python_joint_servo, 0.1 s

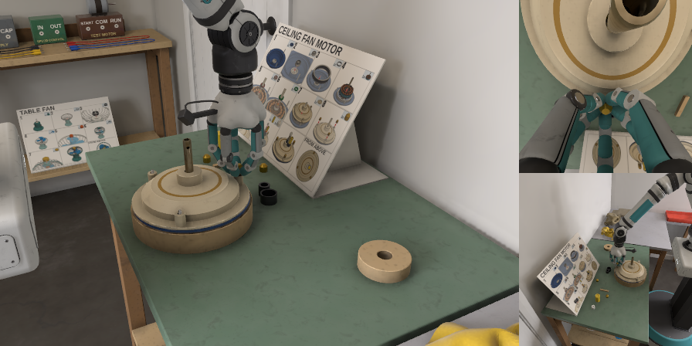R joints -17 27 113 0 40 -25, 522 140 90, -1 0 -100, 75 66 0, 12, tips 0 -13 147, 13 -5 147, 9 11 147, -9 12 147, -13 -4 146. Torso joints 661. Base. Camera 197 -640 511, 38 80 -46, 90 -43 -1
arm.servo_j([-0.291, 0.464, 1.978, 0.005, 0.703, -0.436])
arm.gripper.move(0.012)
arm.move_thumb(0.000, -0.013, 0.147)
arm.move_index(0.013, -0.005, 0.147)
arm.move_middle(0.009, 0.011, 0.147)
arm.move_ring(-0.009, 0.012, 0.147)
arm.move_little(-0.013, -0.004, 0.146)
torso.move(0.661)
base.move(0.000, 0.000, 0.000)

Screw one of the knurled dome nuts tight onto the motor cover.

arm.servo_j([-0.290, 0.465, 1.977, 0.008, 0.704, 0.024])
arm.gripper.move(0.000)
arm.move_thumb(0.000, -0.005, 0.142)
arm.move_index(0.002, 0.001, 0.141)
arm.move_middle(0.001, 0.002, 0.140)
arm.move_ring(-0.002, 0.003, 0.141)
arm.move_little(-0.003, -0.002, 0.141)
